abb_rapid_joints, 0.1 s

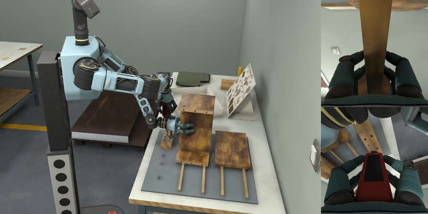R joints 75 0 -97 70 74 -69 -63, 483 93 195, 12 13 -98, -72 69 0, 35, tips 19 -26 129, 19 25 130, -19 25 130, -19 -25 130. L joints 51 3 -110 57 -56 -57 45, 588 -76 183, 92 -38 1, 38 92 0, 9, tips 19 13 130, 19 -12 130, -19 -12 130, -19 12 131. Torso joints 865. Base. Camera 148 -1537 1044, 16 88 -44, 98 -17 1
T_ROB_R: MoveAbsJ [75.4,0.2,-97.5,70.0,73.8,-68.7,-62.9], vmax, fine, tool0;
T_ROB_R: g_MoveTo 34.8;
T_ROB_R: Set_thumb [19.1,-26.4,129.2];
T_ROB_R: Set_index [18.6,24.6,129.5];
T_ROB_R: Set_middle [-18.6,25.0,130.0];
T_ROB_R: Set_ring [-18.6,-24.8,129.7];
T_ROB_L: MoveAbsJ [50.6,2.9,-109.6,56.8,-55.9,-57.4,44.6], vmax, fine, tool0;
T_ROB_L: g_MoveTo 8.6;
T_ROB_L: Set_thumb [18.6,12.5,130.1];
T_ROB_L: Set_index [18.6,-12.3,130.4];
T_ROB_L: Set_middle [-18.6,-12.2,130.4];
T_ROB_L: Set_ring [-18.6,12.5,130.5];
Set_torso [865.1];
Set_base [0.0,0.0,0.0];

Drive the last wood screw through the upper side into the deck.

T_ROB_R: MoveAbsJ [75.0,0.0,-97.7,69.4,73.7,-68.4,-63.2], vmax, fine, tool0;
T_ROB_R: g_MoveTo 19.8;
T_ROB_R: Set_thumb [19.0,2.6,118.1];
T_ROB_R: Set_index [18.6,-21.4,97.6];
T_ROB_R: Set_middle [-18.6,-19.0,104.0];
T_ROB_R: Set_ring [-18.6,20.2,99.7];
T_ROB_L: MoveAbsJ [50.6,2.8,-109.7,56.7,-56.1,-57.4,44.7], vmax, fine, tool0;
T_ROB_L: g_MoveTo 0.0;
T_ROB_L: Set_thumb [18.7,-16.6,114.0];
T_ROB_L: Set_index [18.6,32.5,87.5];
T_ROB_L: Set_middle [-18.6,32.6,87.6];
T_ROB_L: Set_ring [-18.6,-33.6,87.5];
Set_base [-0.1,0.2,0.0];
